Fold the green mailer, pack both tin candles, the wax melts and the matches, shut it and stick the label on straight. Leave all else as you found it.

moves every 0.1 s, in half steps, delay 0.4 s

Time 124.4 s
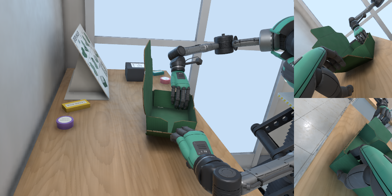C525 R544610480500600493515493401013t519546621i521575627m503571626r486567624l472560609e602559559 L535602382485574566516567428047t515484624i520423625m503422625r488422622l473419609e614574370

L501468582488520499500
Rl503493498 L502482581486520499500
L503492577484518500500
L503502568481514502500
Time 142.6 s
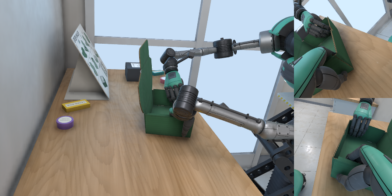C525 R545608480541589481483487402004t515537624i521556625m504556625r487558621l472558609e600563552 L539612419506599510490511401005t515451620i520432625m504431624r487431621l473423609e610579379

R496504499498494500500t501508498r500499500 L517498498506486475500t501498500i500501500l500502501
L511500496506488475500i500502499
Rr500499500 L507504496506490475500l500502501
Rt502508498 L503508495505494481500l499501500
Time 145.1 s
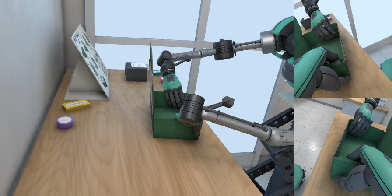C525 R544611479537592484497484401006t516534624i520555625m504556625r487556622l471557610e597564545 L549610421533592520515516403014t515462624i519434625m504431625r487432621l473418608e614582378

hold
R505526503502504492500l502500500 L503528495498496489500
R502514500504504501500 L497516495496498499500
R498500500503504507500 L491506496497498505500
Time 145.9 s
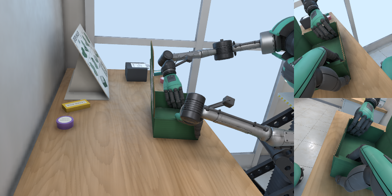C525 R544611479534593485496485401006t516534624i520555625m504556625r487556622l471557609e598564548 L549610421530593518514515402014t516461624i520433625m504431625r487432621l473418609e614582377

R490494570504506519500 L487496575494500519500l500499500
R490498578503504513500t501506498l499500500 L489500582t500497499
R488500577e517490533 L487502581499500506500t500498499l500499500
R486502577l499499500e511490523 L486502579
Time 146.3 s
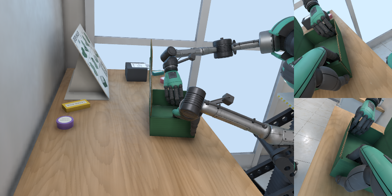C525 R542609481525596487495488401007t516534624i520555625m504556625r487556622l472558609e600563554 L545609422523596516513513402012t516460624i521434625m504431625r487432621l472421609e613582378

R484500576e509490516 L486502577l500499500
R486500577e507494512 L486500577i500499500
R486500577l500498500e504492509 L488500579
R486502577 L488502579
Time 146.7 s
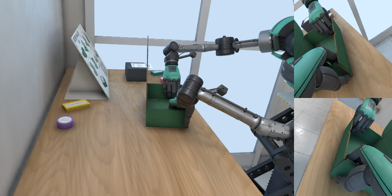C525 R539608497513599489494489401007t516533624i520554625m504556625r487556622l471558609e605561563 L541609438513598512512510401012t516460624i521434625m504431625r487432621l472420609e611583384

R486500577i500499500 L488502579500498500500
R486498577l500498500 L488500579
R487498575 L489500575
R488498561498498500500 L489500563
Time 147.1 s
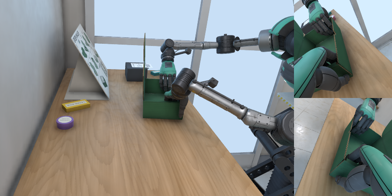C525 R536608513513598489494489401007t516533624i520554625m504556625r487556622l471558610e607560566 L538609454513598512512510401012t516460624i521434625m504431625r487432621l472419609e606582393

R492500543l500497499 L494500546
R495500521500500500500 L497500524
hold
hold
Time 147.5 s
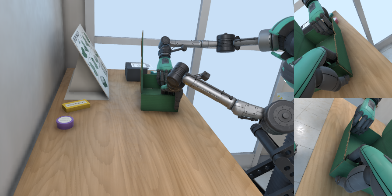C525 R533608529513598489494489401007t516533624i520554625m504556625r487556622l471557610e607558567 L535609470513598512512510401012t516460624i521434625m504431625r487432621l472419609e601580404

R500498498t500507498i500498499l502497499 L500500500
hold
Ri500499499
R500502500t500506499l501498500
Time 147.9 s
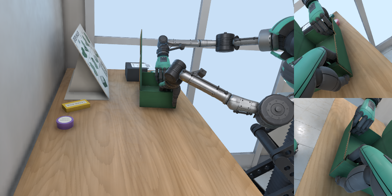C525 R532608535513598488494489401007t516532624i520554625m504555625r487556622l470556610e605558565 L534609476513598512512510401012t516460624i521434625m504431625r487432621l472419609e600579408

R500506500t500502500l500499500 L502506500t500503500i500499500m500499500r500499500l500501500
R500510500t500499500i500501500m500501500r500501500l500501500 L502510500t499512501i500496500m500498500r500497500l500504500
R500504502t500499500m500502500r500502500l500502500 L502506500t499517501i500495501m500497501r500495500l500506500
R499494504t500499499i500503500m500503500r500503500l500502500 L500494502t500515501i501495501
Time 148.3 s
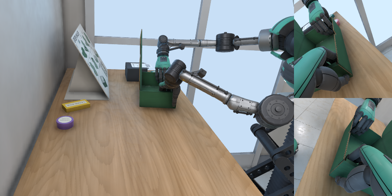C525 R532608535513598488494489401007t516532624i520554625m504555625r487556621l471556610e605558565 L534609476513598512512510401012t516460624i521434625m504431625r487432621l472419609e600579408

R497480505501502504500t500498499i500503500m500503500r500503500l500502500 L495480503499500506500t500509500
R493468504502504511500t500495499i500508500m500507500r500507500l501505499 L491468504498500510500i500499500
R495452503501506513500t500490500i500514500m500512500r500509500l499514499e521482534 L495454503499498512500
R500440500501506513500i500514501m500512501r500509500l500511500e524478538 L500440500499498514500
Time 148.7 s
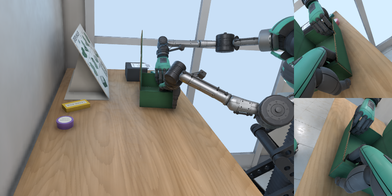C525 R532609535513598488494489401011t516530625i520555625m504557625r487557621l471558610e605558565 L534611476513598512512510401028t515472625i521430625m504429625r487429621l472424609e600579408

R506436499501504513500t500496501r500509500l500510500e526478537 L506434499497500514500
R510434500502504511500l501506500 L508432500498500510500
R512434501500504508500l501504500 L512434501499500506500
R515440499 L515440499499500504500e490480483
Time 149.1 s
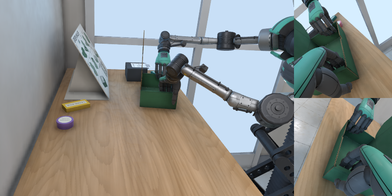C525 R530602536507599489492489401027t516524624i521565625m504566625r487565621l471567609e607556569 L533603477507599511512510401035t515478624i521428626m504428626r487427621l472425609e599578408

R511460498500500502500 L510462500e491482484
L504486499
hold
hold
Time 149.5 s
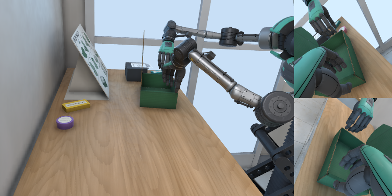C525 R532590536500599490490490401035t515521625i521572626m504571626r487572621l472574609e612552576 L534591477500600510512510401035t515478624i521428626m504428626r487427621l472425609e598575405

hold
hold
R502498500 L502500500
R506496501
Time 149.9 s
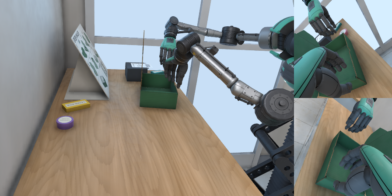C525 R533585536499599490490490401035t515521625i521572626m504571626r487572621l473575609e614550577 L535586477499600509512509401035t515478624i521428626m504428626r487427621l472425609e597573403

R506496501 L502500500
hold
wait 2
Lt500501500i500499500
Lt500507501i501491501m500495500r500504499l500501500
